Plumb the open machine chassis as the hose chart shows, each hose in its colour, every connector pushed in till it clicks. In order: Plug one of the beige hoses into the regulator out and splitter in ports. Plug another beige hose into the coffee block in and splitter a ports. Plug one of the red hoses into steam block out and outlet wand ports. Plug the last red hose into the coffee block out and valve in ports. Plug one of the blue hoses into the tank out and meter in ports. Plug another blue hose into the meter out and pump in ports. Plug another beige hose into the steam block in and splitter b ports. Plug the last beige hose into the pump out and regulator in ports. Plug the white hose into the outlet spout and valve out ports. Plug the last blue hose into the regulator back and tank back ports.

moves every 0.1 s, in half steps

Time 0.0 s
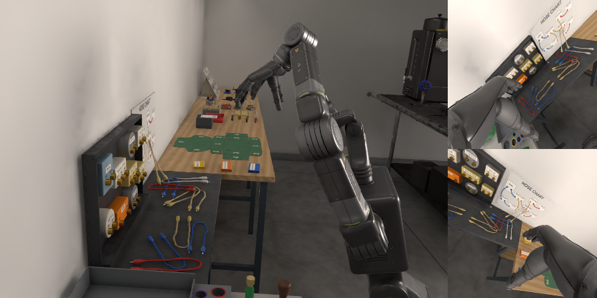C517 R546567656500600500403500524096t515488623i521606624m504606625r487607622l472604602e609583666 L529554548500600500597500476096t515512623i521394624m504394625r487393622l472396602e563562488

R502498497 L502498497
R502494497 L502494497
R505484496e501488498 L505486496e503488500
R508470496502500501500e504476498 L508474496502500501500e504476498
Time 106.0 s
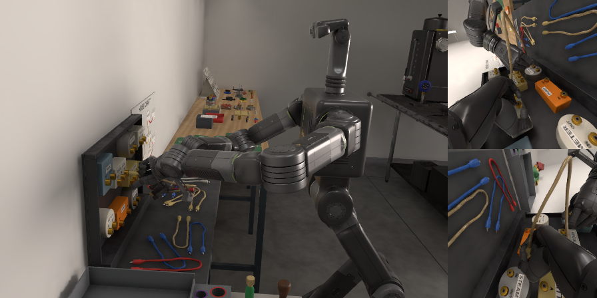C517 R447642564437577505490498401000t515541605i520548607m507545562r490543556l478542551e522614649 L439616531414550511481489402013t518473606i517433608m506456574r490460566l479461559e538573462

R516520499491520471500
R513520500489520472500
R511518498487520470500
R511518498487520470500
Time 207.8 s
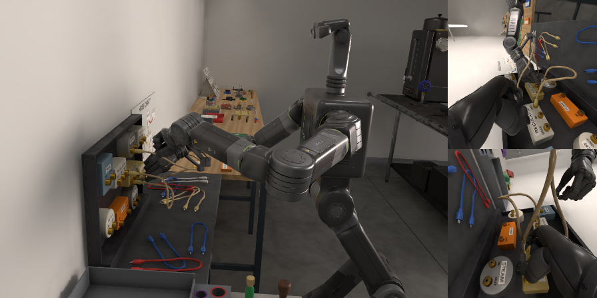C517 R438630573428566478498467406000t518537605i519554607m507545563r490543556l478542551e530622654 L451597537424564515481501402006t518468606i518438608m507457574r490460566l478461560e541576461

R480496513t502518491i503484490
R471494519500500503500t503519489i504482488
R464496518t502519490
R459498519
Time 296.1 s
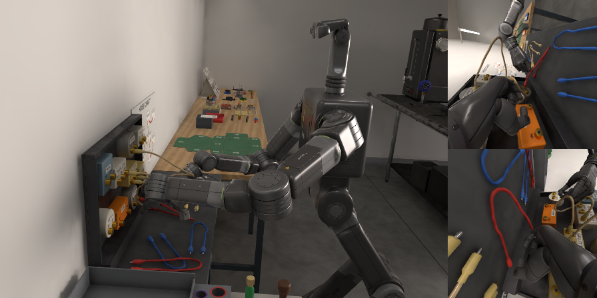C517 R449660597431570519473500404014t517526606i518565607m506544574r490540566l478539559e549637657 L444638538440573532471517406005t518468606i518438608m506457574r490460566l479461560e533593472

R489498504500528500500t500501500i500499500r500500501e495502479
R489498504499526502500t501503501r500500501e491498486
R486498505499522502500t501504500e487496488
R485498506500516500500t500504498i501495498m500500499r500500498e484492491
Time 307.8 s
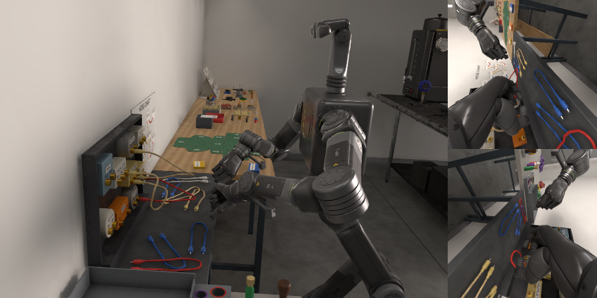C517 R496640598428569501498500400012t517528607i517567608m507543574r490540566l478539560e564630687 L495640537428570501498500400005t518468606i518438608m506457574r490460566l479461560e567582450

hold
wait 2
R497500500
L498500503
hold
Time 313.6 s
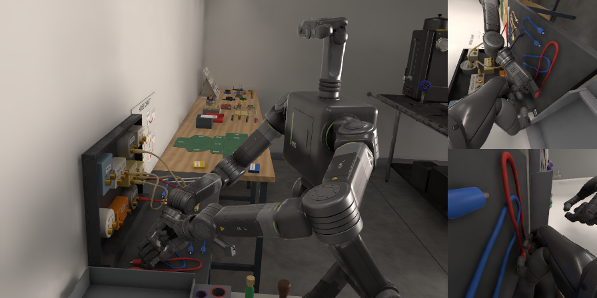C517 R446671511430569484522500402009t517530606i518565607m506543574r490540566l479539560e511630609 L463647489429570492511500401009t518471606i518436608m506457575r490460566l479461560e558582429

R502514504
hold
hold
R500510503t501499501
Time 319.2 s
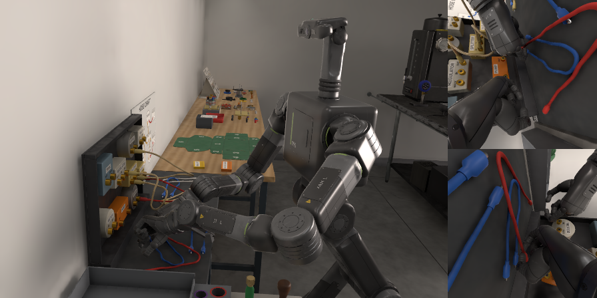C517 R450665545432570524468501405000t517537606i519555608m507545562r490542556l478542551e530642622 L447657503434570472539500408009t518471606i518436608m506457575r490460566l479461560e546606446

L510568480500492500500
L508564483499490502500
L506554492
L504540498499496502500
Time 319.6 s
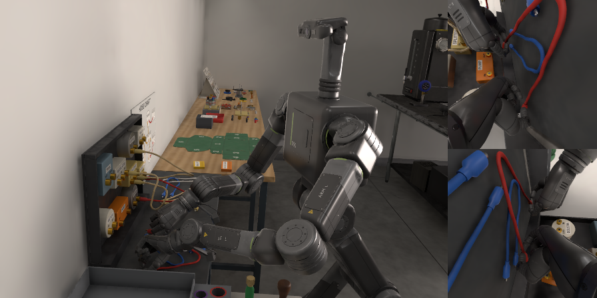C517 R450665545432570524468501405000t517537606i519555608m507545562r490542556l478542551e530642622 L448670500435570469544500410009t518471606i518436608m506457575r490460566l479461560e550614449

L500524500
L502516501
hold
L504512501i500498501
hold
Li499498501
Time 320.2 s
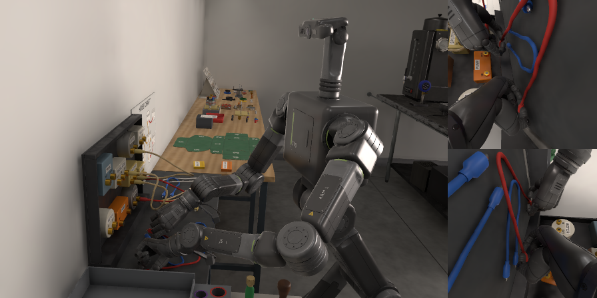C517 R451665545432570524468501405000t517537606i519555608m506545562r490542556l478542551e530642622 L448671500435569468544501410009t517470606i518436607m506457575r490460566l479461560e550616450

hold
Lt501496501i500504501
hold
hold
Lt501497500i501505500
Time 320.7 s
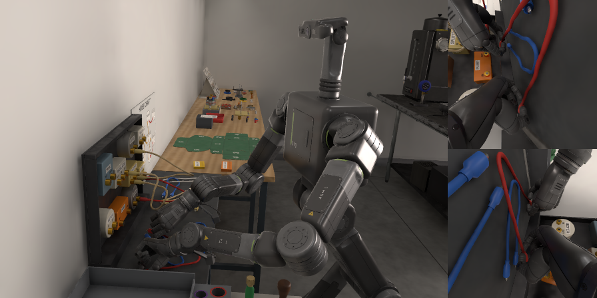C517 R451665545432570524468501405000t517537606i519555608m507545562r490542556l478542551e530642622 L448671500434569469544501410005t517467606i518438608m506457574r490460566l479461560e550616450

hold
Lt501498500i501505500
Lt501498500i501505500
Lt501498500
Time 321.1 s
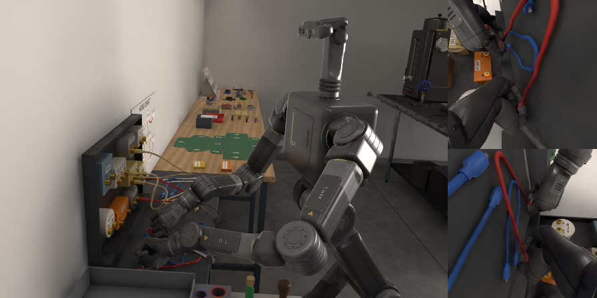C517 R451665545432570524468501405000t517537606i519555608m507545562r490542556l478542551e530642622 L447671500434569469544501410001t517465606i518440608m506457574r490460566l479461560e550616451

Lt500498500i500505500
Lt500498500i500505500
Lt500502500i500501500
Lt501496497i501506497m500499499r500500499l500499499
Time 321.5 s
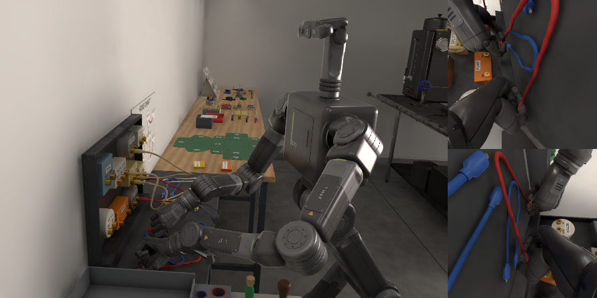C517 R451665545432570524468501405000t517537606i519555608m506545562r490542556l478542551e530642622 L448671500434569469544501410000t517464606i518442608m506457574r490460566l479461560e550616451

Lt502490494i502511494m501500497r500500497l500500497
Lt502486492i503515492l501500497
L505496496m500500497r500500497l501500497
L505470496m500500497r500500497l501499497
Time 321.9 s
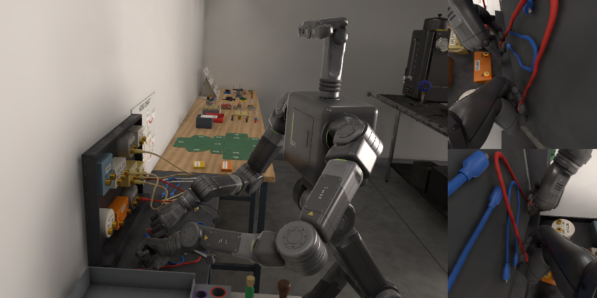C517 R451665545432570524468501405000t517537606i519555608m507545562r490542556l478542551e530642622 L448671500435569468544501410000t518462605i519443607m507457571r490460563l479461557e550616450

R511492498 L502436497498502499500t502487492m500500497r500500497
R530482493 L504408501500506500500t501490495i502511494m500500497r500500497l500500498
R557478483498494499500 L512398501498510499500t500494497i501507496m500500497r500500497l500500498
R582480474498486499500 L519396501498512499500m500500497l500500498
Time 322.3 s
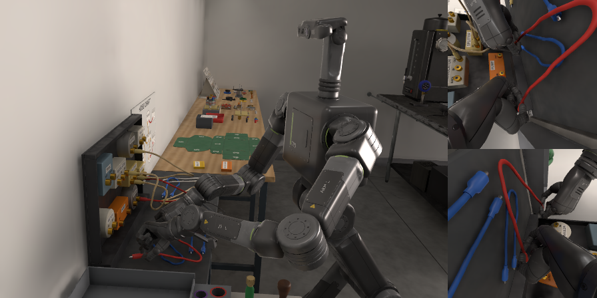C517 R456663543432570522469501405000t517537606i519555608m507545562r490542556l478542551e532643622 L449655500434569470541500409000t518463606i519443608m507457567r491460559l479460554e549606444

R588470465500476500500 L527400500501514498500t501492496i502509495m500500497r500499498l500499498
R576448462500470500500 L540404500501516498500t501490495i502510494
R546424462500466500500t502508496i502492495r499501500 L543404499501516498500t501489494i502512493m500499498r499499499
R514408468500464500500t502510495i502491494 L534400501498516499500t501487493i502513492r499499499l500499499
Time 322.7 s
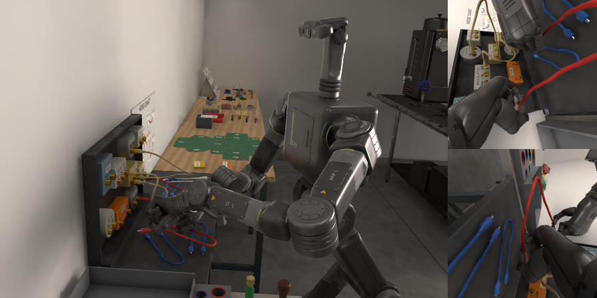C517 R471653534429570508489500401000t517537606i519555608m506545562r490542556l478542551e532642623 L456635500432570478531500405000t518462606i520444608m507456564r490459557l479459552e552593436

R489402474500462500500t502511494i502489493 L519396501498518499500t502486492i502514491m500499499
R474402481500462500500t502512494i502488493 L509394502500518500500t502486492i500515490m500499499r500499499
R468406489498462499500t502514493i502487492 L502396501501516498500r500498499e496434489
R470404497498460499500t502512494i501488493 L498394503501514498500t503487493i503514491
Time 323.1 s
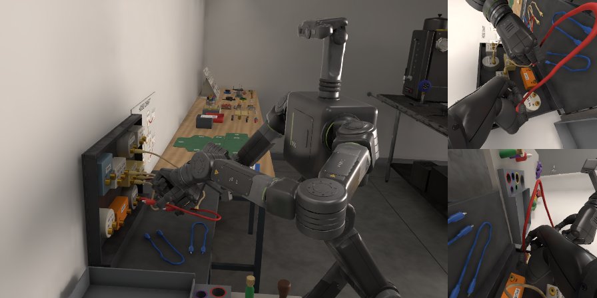C517 R467633529429570489515501401000t517538606i519555608m506545562r490543556l478542551e515632624 L458614500430570486519499402000t517462606i519444609m507455563r490458556l478458551e553580431

R471402509498460499500t502511495i502490494 L492394504498514499500t502491496i501510494
R473400517498462499500t502512494i503488493 L488398503498512499500t502493497i502508496
R474398525498462499500t501508496i501492495e447432518 L482408504500508500500i502508495
R475398534500464500500t501507497i501493496e455434514 L480428503
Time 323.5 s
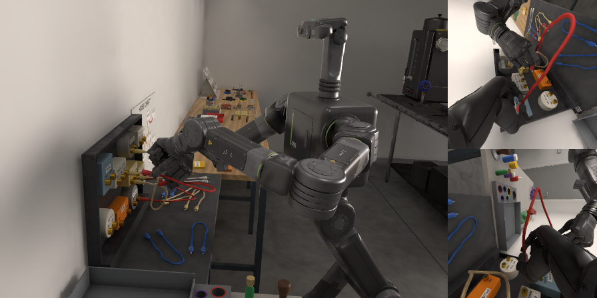C517 R461613531435570470542500409000t517537606i519555608m507545562r490543556l478542551e501617628 L456594500429570491511499401000t517462606i519444609m507455562r490457556l478458551e549571432

R477398541500468500500 L486454502
R479402545500472497500 L493478502
R483414542500480497500 L499492502500500500500
R487430538500488500500 L502498501
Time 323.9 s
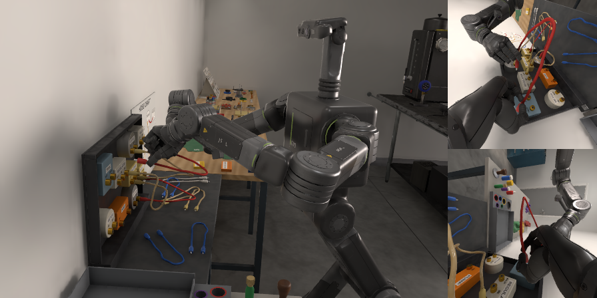C517 R456594539442570458559500419000t517537606i519555608m507545562r490543556l478542551e494605631 L453588500429570492511499401000t517462606i519444609m507455562r490457556l478458551e547569434

R493456527
R498478513
hold
hold
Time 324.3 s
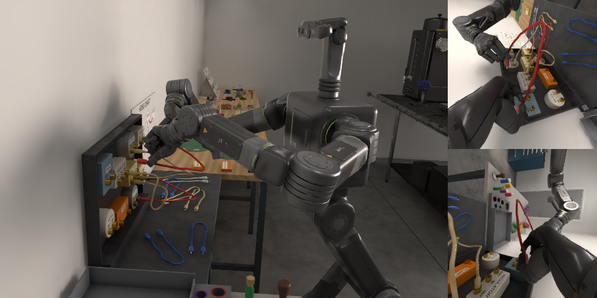C517 R455588542443570457560500420000t517537606i519555608m507545562r490543556l478542551e493601632 L453588500429570492511499401000t517462606i519444609m507455562r490457556l478458551e547569434

hold
hold
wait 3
B499498499
B498491496
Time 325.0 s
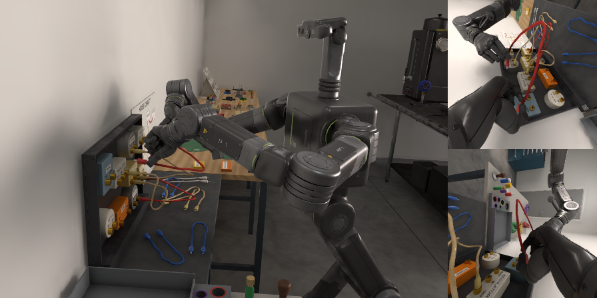C517 R455588542443570457560500420000t517537606i519555608m507545562r490543556l478542551e493601633 L453588501429570492511499401000t517462606i519444609m507455562r490457556l478458551e547569434

B495480491
B492470486
B490461481
R503498512 B488454478
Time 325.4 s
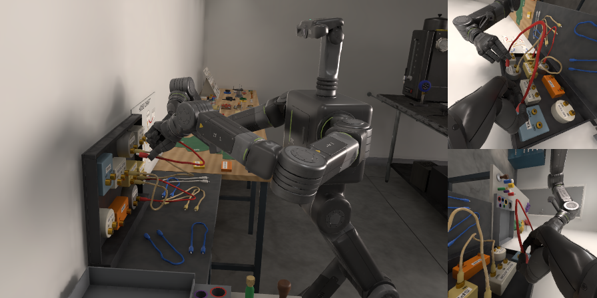C517 R455588560441570460557500418000t517537606i519555608m507545562r490543556l478542551e496602649 L451588518429570495507499400000t517462606i519444609m507455562r490457556l478458551e542569448

B486447475
B484443473
B483441472
B483440472
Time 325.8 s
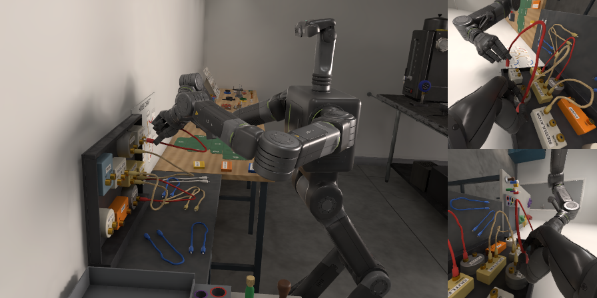C517 R457588596438570464550500413000t517537606i519555608m507545562r490543556l478542551e505601681 L450588555429570500499499400000t517462606i519444609m507455562r490457556l478458551e535569477

B484441472
B485442472
B486446474
B487452477
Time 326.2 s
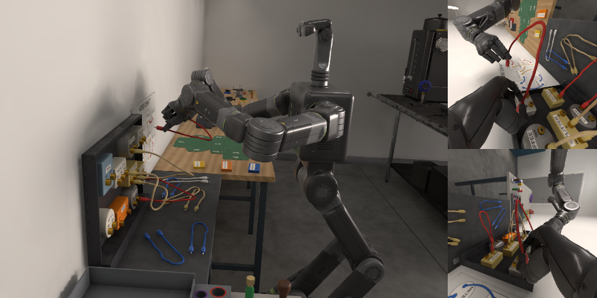C517 R461588633435570469543500410000t517537606i519555608m507545562r490543556l478542551e517601713 L451588593429570506490499400000t517462606i519444609m507455562r490457556l478458551e529569507

B489459481
B491467485
B494477489
B496487493
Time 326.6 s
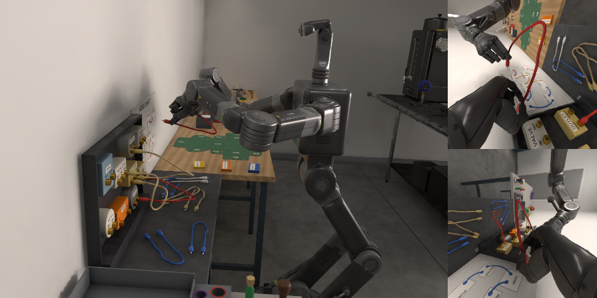C517 R466588655434570473538500408000t517537606i519555608m507545562r490543556l478542551e525601731 L454588615429570509485499401000t517462606i519444609m507455562r490457556l478458551e527569526

hold
hold
hold
hold
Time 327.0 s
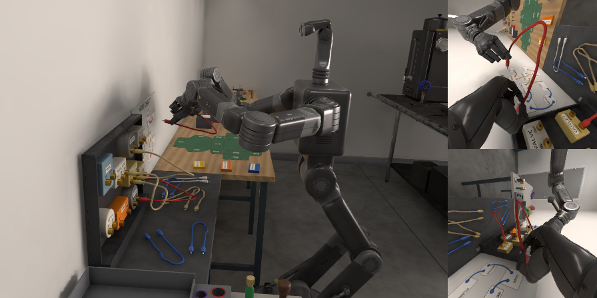C517 R466588655434570473538500407000t517537606i519555608m507545562r490543556l478542551e526601733 L454588615430570510485499401000t517462606i519444609m507455562r490457556l478458551e527569527

hold
hold
hold
hold
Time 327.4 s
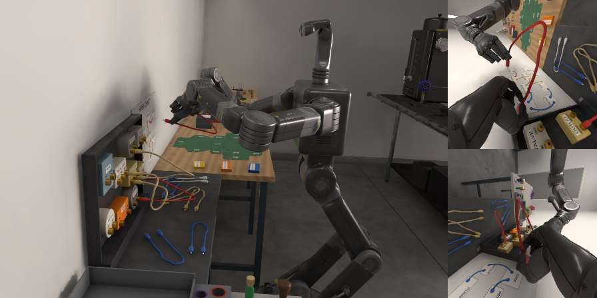C517 R466588656434570473538500407000t517537606i519555608m507545562r490543556l478542551e526601733 L454588616429570510485499401000t517462606i519444609m507455562r490457556l478458551e527569527

hold
R486508492 L510520497
R469520485500502500500 L514544491497500500500
R456528462500510500500 L514566471486496502500
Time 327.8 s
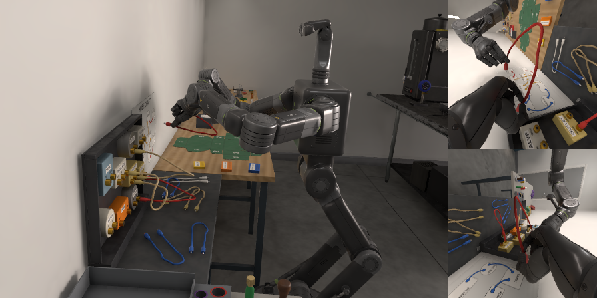C517 R463590654434570473537500407000t517537606i519555608m507545562r490543556l478542551e525602731 L455592615429570509485498401000t517462606i519444609m507455562r490457556l478458551e528571526

R452530440500518500500 L507568450475494504500t501492496i501509495
R455528419499526502500 L497554433466492505500
R461524411500532503500t502509495i502490494 L489532424464492505500t501491495i501511494
R467518406500534503500t502511494i502489493 L482512420462492504500t502489494i502512493
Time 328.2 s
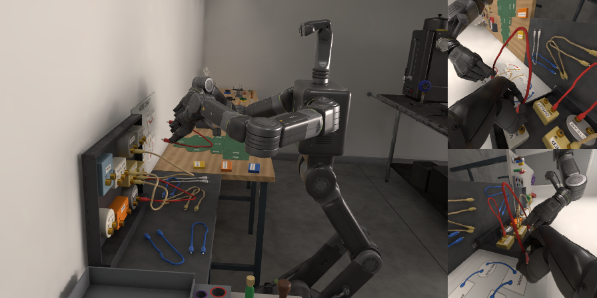C517 R453597640430570485521500402000t517537606i519555608m507545562r490543556l478542551e520603719 L454604601427568491491477403000t517462606i518444609m507455562r490457556l478458551e532572522

R470516406499534502500t502512494i503488493 L476504418462492504500t502487493i503513492e504476495
R473514405499530502500t502514493i502487492 L469498415465492504500t502486491i503515490
R475512412499524502500t502515492i501485491 L463498415469492502500t502487492i502514491
R482506427499514502500 L459494435480494500500t501491495i502510494
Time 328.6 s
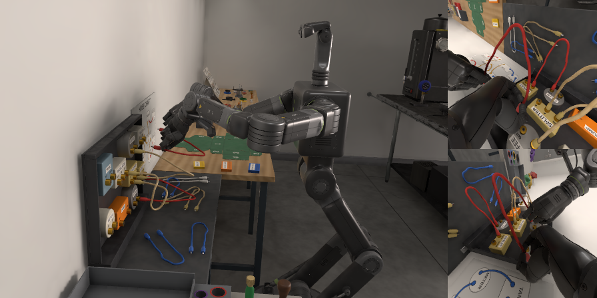C517 R447601621429570500500501400000t517538605i519555608m507545562r490543556l478542551e515603701 L448604582427562471497454411000t517462606i519444609m507455562r490457556l478458551e533568521

R489506444 L461498459490498500500t501493496i501508495
R496502472 L476498482
R500498493499500502500t502511495i502489494
Rt501506497i501493496
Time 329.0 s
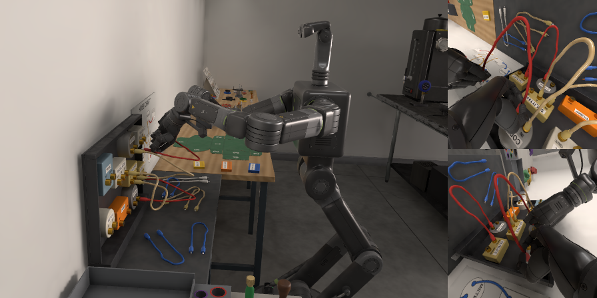C517 R445602613428570502498500400000t517538605i519555608m507545562r490543556l478542551e514601695 L442605576427560467497450413000t517463606i519444609m507455562r490457556l478458551e532568522

R503496502
hold
hold
hold
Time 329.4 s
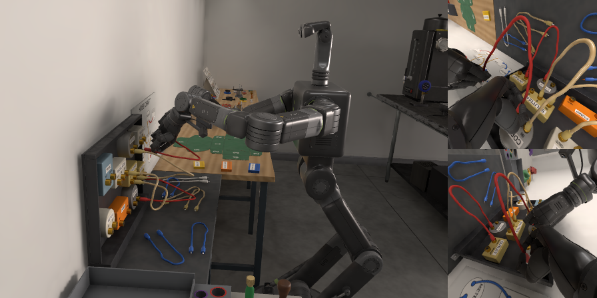C517 R445602613428570502498500400000t517537606i519555608m507545562r490543556l478542551e514602695 L442604576427560467497450413000t517463606i519444609m507455562r490457556l478458551e532568522

hold
R502496504
hold
hold
hold
